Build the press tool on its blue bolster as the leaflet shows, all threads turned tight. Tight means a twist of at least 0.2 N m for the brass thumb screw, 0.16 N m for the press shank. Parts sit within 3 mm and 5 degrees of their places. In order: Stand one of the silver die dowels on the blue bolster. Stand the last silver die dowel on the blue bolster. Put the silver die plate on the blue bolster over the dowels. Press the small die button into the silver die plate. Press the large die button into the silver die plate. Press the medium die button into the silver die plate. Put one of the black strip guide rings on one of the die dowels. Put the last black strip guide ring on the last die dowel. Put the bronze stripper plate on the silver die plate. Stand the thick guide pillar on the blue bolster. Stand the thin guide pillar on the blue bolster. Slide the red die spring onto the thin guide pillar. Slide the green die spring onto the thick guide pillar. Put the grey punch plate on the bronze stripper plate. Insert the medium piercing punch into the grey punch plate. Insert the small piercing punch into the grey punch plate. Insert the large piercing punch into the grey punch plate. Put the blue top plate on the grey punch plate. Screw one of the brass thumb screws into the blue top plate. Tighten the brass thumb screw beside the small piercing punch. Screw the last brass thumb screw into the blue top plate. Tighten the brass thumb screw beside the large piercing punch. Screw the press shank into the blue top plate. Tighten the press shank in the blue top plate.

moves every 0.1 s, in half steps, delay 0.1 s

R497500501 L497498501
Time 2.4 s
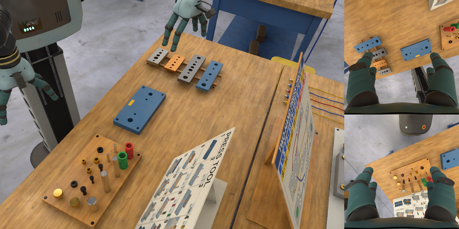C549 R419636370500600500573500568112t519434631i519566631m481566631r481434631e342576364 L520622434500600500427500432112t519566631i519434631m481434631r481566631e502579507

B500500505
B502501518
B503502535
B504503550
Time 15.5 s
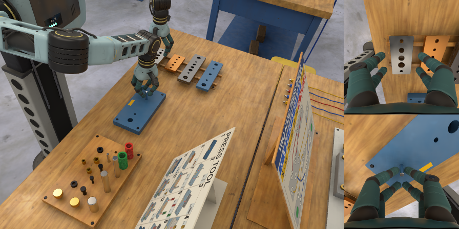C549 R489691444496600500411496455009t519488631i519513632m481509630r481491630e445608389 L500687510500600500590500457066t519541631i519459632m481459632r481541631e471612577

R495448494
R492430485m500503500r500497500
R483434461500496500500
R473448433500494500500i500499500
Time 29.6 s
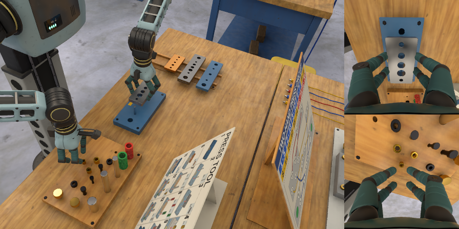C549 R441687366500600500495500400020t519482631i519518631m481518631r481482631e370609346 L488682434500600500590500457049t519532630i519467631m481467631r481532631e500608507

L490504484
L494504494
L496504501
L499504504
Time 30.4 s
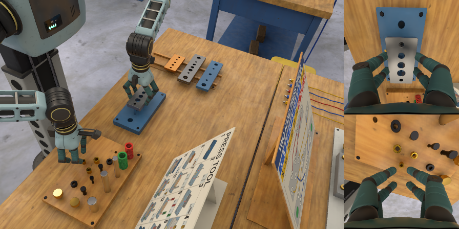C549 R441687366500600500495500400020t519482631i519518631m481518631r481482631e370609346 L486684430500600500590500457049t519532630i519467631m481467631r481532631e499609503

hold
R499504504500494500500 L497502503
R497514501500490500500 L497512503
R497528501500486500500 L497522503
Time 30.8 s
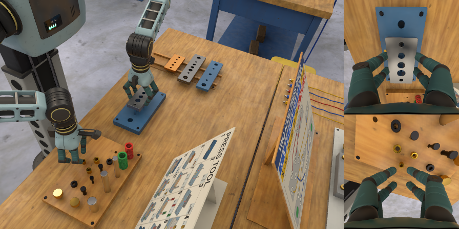C549 R441687366500600500496500400020t519482631i519518631m481518631r481482631e370609346 L486685430500600500590500457049t519532630i519467631m481467631r481532631e499610503

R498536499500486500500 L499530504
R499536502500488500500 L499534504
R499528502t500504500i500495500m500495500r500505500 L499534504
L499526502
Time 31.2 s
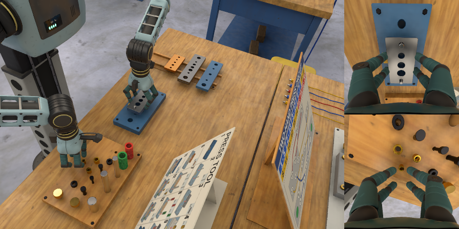C549 R441693366500600500503500400020t519482631i519518631m481518631r481482631e372610346 L486690430500600500590500457049t519532630i519467631m481467631r481532631e499612503

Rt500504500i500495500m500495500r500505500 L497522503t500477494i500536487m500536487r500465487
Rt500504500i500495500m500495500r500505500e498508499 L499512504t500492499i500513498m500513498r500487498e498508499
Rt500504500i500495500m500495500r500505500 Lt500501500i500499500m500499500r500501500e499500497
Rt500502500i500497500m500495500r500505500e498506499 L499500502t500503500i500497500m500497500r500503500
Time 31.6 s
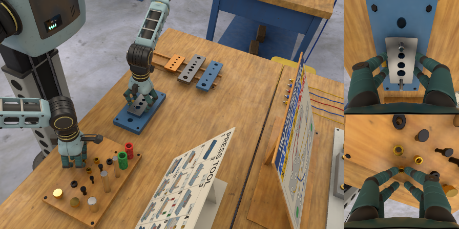C549 R441694366500600500504500400009t519487631i519513631m481512631r481488631e373610346 L486694430500600500590500457050t519533631i519466632m481466632r481533631e499614502

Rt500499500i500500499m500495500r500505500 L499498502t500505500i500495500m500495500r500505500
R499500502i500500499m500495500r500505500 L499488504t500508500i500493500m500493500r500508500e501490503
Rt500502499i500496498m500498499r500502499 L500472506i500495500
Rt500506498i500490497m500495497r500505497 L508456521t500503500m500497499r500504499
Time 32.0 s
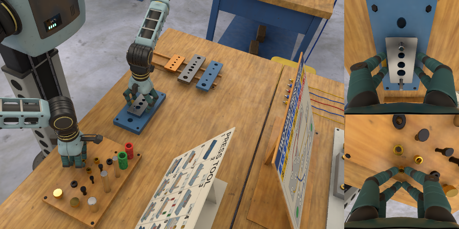C549 R441694366500600500504500400010t519486631i519513631m481507631r481493631e373611346 L486693430500600500590500457063t519540631i519460632m481460632r481539631e499614502

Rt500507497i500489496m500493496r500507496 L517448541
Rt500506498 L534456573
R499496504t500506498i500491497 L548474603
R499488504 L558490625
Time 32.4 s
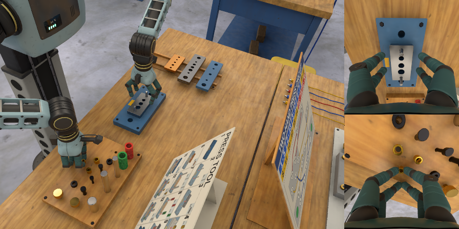C549 R441694365500600500504500400007t519488631i519511631m481506630r481494630e372612346 L489686437500600500590499457066t519541631i519459632m481459631r481541631e500610508

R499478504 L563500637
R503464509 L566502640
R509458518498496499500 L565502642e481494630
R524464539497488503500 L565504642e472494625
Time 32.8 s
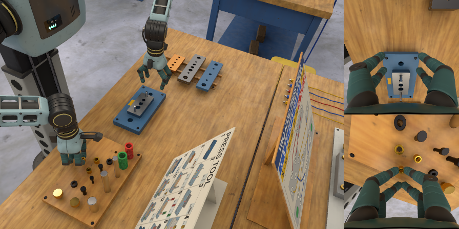C549 R441691366500600500504500400007t519488631i519511631m481506630r481494630e372611346 L499686457500600499590499457066t519541631i519459632m481458631r481541631e501608528

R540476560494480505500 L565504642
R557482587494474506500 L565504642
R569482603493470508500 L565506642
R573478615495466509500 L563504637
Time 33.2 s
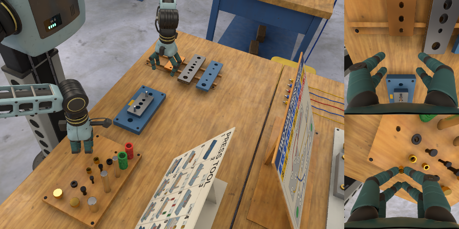C549 R447687375497600497514498401007t519488631i519511631m481506630r481494630e380609345 L509686478500600499590500457066t519541631i519459632m481459631r481541630e495608548

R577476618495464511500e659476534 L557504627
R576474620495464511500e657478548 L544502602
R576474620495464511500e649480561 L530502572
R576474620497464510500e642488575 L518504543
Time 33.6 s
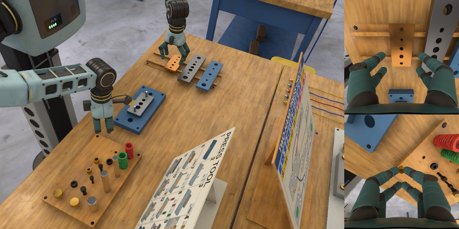C549 R459684393492599492533495406007t519488631i519511631m481506630r481494630e404605349 L517687497500600499590500457066t519541631i519459632m481459631r481541631e487609562

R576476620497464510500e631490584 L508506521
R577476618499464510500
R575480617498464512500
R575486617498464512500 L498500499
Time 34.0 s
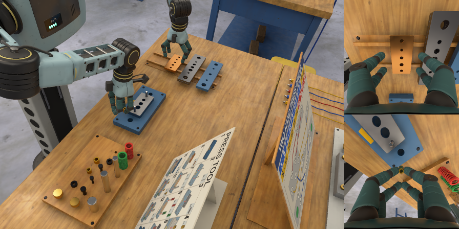C549 R471680411488599488550496414007t519488631i519511631m481506630r481494630e426603362 L519688501500600500590500457066t519541631i519459632m481459631r481541631e485610565

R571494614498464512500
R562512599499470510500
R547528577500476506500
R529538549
